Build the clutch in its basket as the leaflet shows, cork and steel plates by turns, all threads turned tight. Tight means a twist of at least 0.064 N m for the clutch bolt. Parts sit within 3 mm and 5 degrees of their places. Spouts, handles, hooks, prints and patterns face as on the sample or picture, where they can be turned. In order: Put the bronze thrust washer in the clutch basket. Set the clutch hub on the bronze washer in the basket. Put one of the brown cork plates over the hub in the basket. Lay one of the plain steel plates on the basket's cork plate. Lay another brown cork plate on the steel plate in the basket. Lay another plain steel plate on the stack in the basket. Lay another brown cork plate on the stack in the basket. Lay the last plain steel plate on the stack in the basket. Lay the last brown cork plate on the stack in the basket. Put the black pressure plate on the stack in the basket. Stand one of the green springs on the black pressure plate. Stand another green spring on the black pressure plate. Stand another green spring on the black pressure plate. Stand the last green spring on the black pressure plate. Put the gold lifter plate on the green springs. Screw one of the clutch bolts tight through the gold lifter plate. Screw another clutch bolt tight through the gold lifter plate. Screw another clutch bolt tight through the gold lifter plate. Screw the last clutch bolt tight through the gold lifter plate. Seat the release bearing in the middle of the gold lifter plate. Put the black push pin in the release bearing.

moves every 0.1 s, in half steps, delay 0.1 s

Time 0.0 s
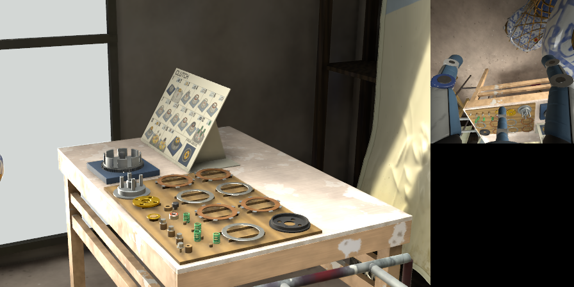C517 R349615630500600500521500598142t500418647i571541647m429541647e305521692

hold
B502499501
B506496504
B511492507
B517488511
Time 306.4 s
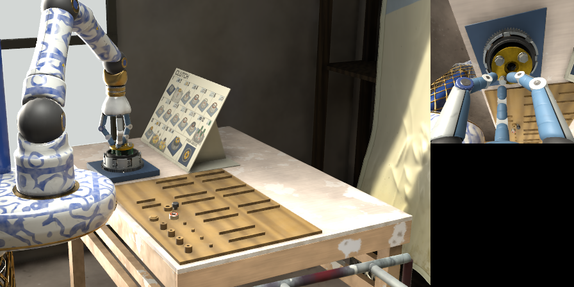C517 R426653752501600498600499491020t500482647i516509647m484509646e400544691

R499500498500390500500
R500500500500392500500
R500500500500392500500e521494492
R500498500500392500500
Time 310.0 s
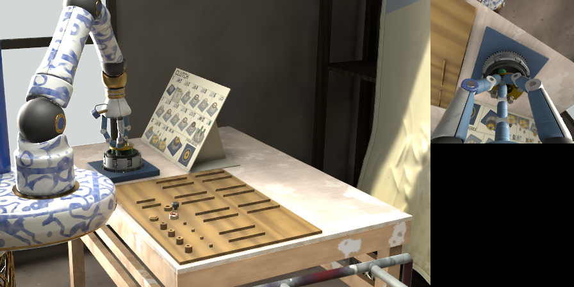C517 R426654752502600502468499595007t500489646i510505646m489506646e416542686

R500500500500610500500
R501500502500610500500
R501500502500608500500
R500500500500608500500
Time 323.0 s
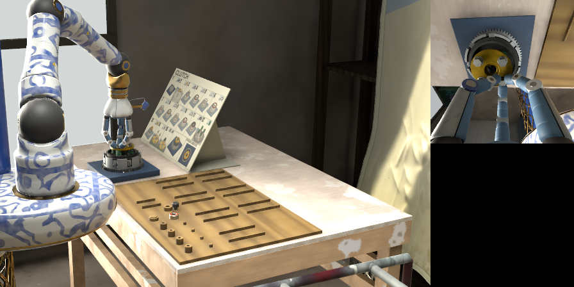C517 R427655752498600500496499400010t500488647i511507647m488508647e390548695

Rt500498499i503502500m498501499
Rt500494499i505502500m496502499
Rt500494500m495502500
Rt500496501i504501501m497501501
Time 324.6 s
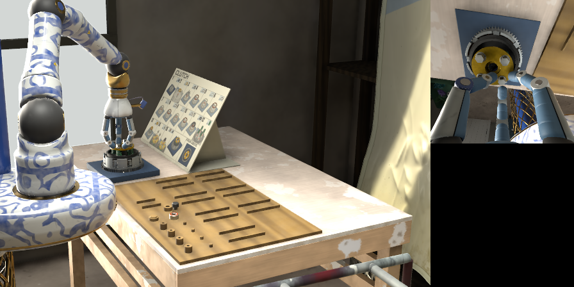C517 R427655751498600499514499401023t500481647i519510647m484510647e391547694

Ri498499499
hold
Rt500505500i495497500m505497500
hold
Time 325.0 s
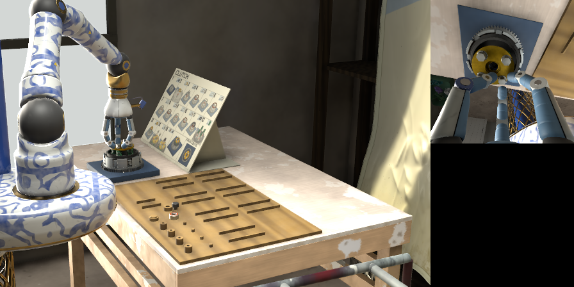C517 R426655751497600499516500401022t500481647i516509646m484510647e391547694

Rt500506500i496498500m505497500
Rt500505500i495497500m505497500
Ri495497500m505497500
Rt500500499i495497500m503498500
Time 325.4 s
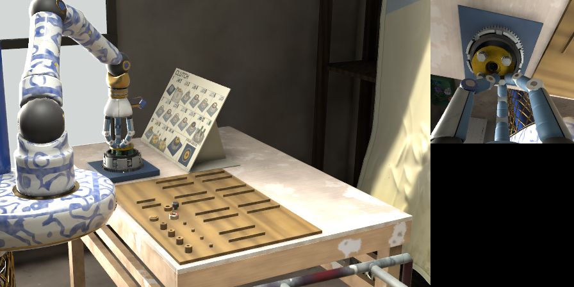C517 R426655751497600499516500401010t500487647i512507647m489507647e391547694

R500500500t500505497i495497497m506496496
Rt500510495i490495493m511494492
Rt500515493i485492490m516491489
hold
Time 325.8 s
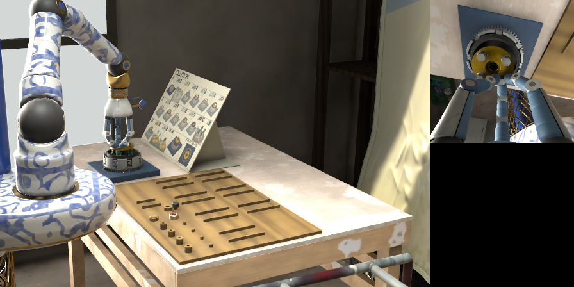C517 R426655751497600499516500401007t500488646i510506646m490506647e391547694

Rt500512494
hold
Ri486491491
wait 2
R502498499500514500500
R502498499500528500500
R499498498500534500500
R499498498500534500500
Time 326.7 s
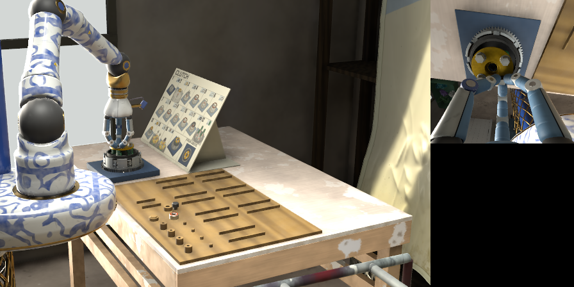C517 R427655751497600499507500400007t500489646i510505646m491506647e391547694

R502498499500534500500
R502498499500534500500i484494491m513489491
R501498498500534500500
R501500498500534500500i482495490m511487491
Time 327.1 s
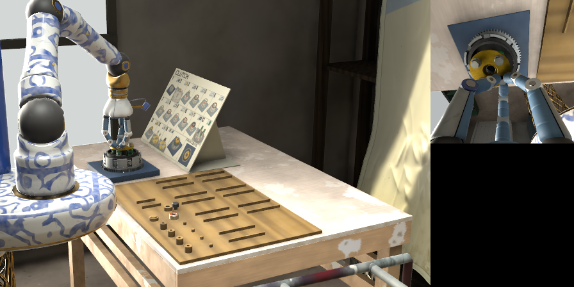C517 R426655751497600500482500402007t500489647i512504647m493508646e389548694

R501500498500526500500
R500498500500488500500
Ri481497490m510485491
hold
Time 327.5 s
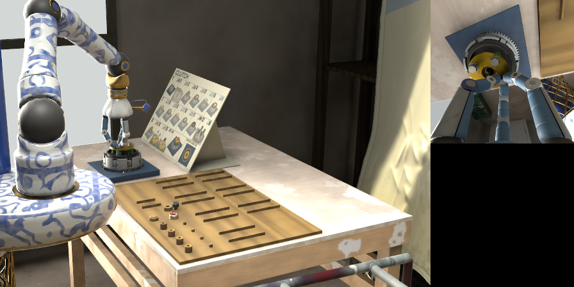C517 R426655751497600501471500404007t500488647i512503646m493508646e388548694

hold
hold
Rt500510495i486496492m510491493
Rt500504499i494499498m503495498
Rt500499500i501500500m499500500
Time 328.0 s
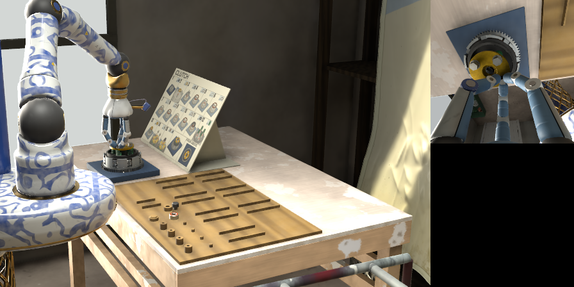C517 R426655752497600501475500403008t500488647i512504647m492508647e388548694

Rt500499500i501501500m499500500
Rt500498499i501501499m499500499
Rt500498499i502501499m498500499
Rt500495499i504503500m495502499
Rt500495500i504504501m493502500
Rt500497500m494501500
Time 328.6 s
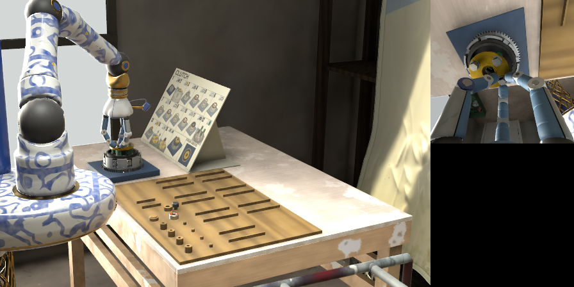C517 R427655751497600501475500403016t500483646i515506646m488509646e388548694

Ri501502500m497500500
Ri500501500m499499500
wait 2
R499488498
R503476495500498500500
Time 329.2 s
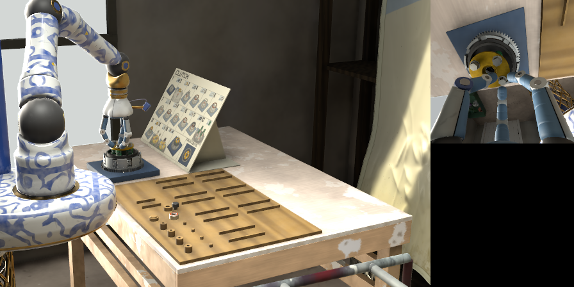C517 R426655751497600501475500403022t500481646i517509647m483509646e388548694

R512470476500496500500
R524470453500492500500t500497500i502502500m497502500
R535480429500490500500t500492500i507505500m493504500
R545494412499488498500
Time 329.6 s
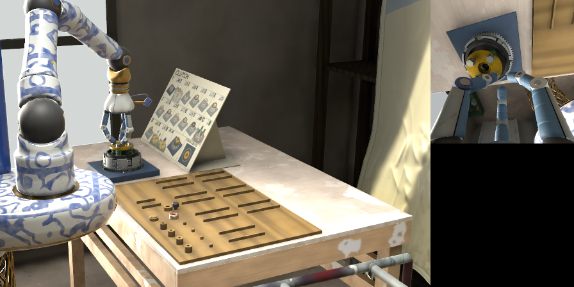C517 R429649747497600501478500403023t500481646i517509647m483510646e389543689

R549504404498488499500i505503500
R550506402498486499500
R550510403498484499500
R549516404499482498500
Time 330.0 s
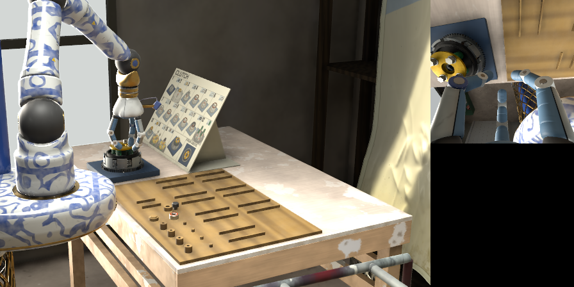C517 R439649727498600500487500401037t500473646i523513647m477513646e395535680

R549520404499484498500
R549520404498486499500
R549520406498486499500
R547520407498484499500
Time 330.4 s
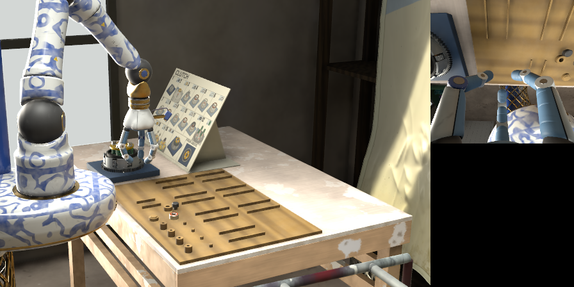C517 R449653706499600500499500400038t500473646i523514647m476513646e403531673

R547520405499484498500
R549520404499486498500
R549520406498486499500
R549520406498486499500
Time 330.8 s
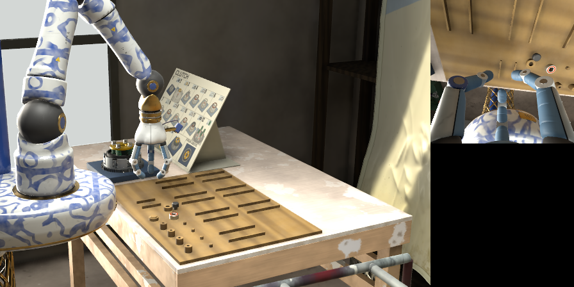C517 R459657686499600500510500400038t500473646i524514647m476513646e412530668

R549520406498486499500
R546520409499486498500
R538522424499486498500
R530524441498490499500
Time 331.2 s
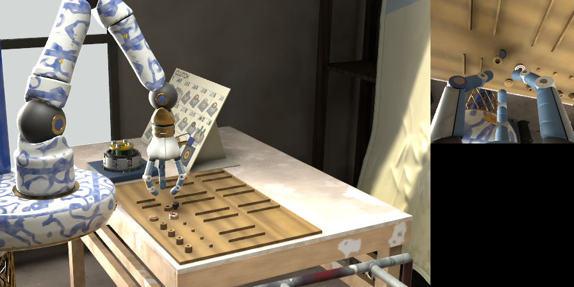C517 R469661666499600499520499402038t500473646i524514647m476513646e424531664

R519526465498494499500
R508526485
R501516496
hold
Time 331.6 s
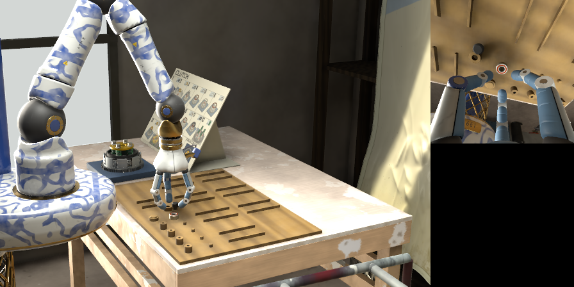C517 R473667657500600498525499403038t500473646i524514647m476513646e432534663

R498500501
hold
hold
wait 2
R502500501
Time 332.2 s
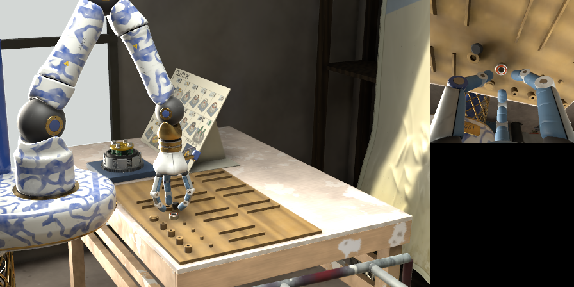C517 R473668657500600498525498403038t500473646i524514647m476513646e433534663

hold
hold
R500498500
hold
hold
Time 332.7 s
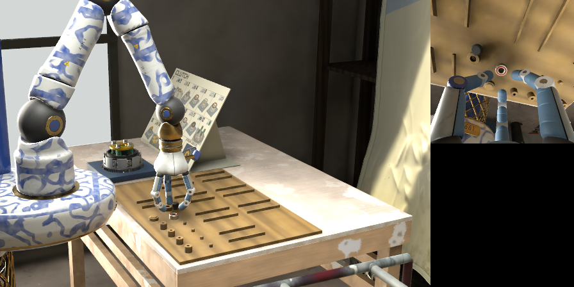C517 R473668657500600498525498403038t500473646i524514647m476513646e433534663

R498506501
R496514499502502499500
R496524499
R498528499
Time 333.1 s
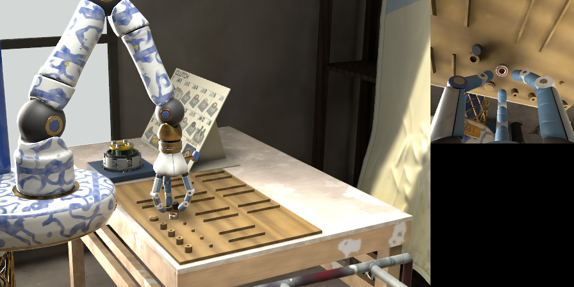C517 R473669658500600499525499403038t500473646i524514647m476513646e434535663

R500524500
R500518500
hold
R500502500
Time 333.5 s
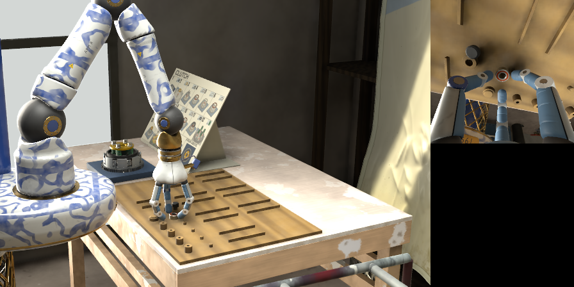C517 R473674657500600499524499403038t500473646i524514647m476513646e438537663

hold
Rt500504500i495497500m504498500
hold
Rt500504500
Rt500504500i496498500m504498500
